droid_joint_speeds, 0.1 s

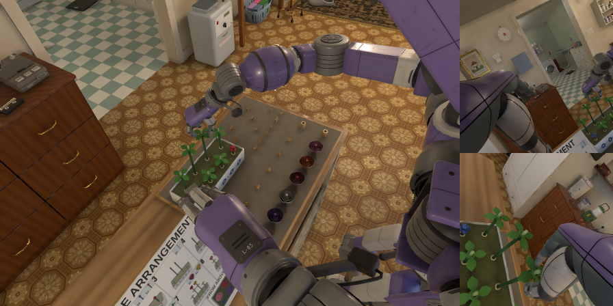R joints 98 17 -82 68 62 -56 12, 642 1 207, 10 -13 -99, 76 64 0, 16, tips 15 25 124, 15 68 125, 6 44 70, -10 41 63. L joints 104 116 -52 124 125 -52 -6, 343 350 501, 40 -27 -88, -83 29 -47, 96, tips 15 12 123, 21 -106 124, 4 -106 125, -13 -107 122. Torso joints 486. Base. Camera 223 503 909, 33 -52 -78, -88 -46 -7

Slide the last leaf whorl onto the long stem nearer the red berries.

[0.31, 0.16, -0.11, 0.30, 0.26, -0.13, 0.05, 0.79, 0.000, 0.000, 0.000, 0.000, 0.000, 0.000, 0.000, 0.000, 0.000, 0.000, 0.000, 0.000, 0.02, 0.00, 0.05, -0.01, 0.02, -0.03, 0.02, 0.00, 0.000, 0.000, 0.000, 0.000, 0.000, 0.000, 0.000, 0.000, 0.000, 0.000, 0.000, 0.000, -0.009, 0.000, 0.000, 0.00]
